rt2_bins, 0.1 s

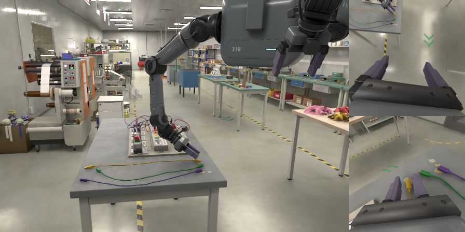R -40 -308 864, -24 80 -55, 96 28 -1, 32. L 307 182 1352, -41 -28 -87, -57 82 0, 94. Base. Camera 1130 310 1408, -81 -53 -24, -55 84 1

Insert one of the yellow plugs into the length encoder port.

0 128 128 127 129 128 128 167 128 128 128 128 128 128 0 128 128 128
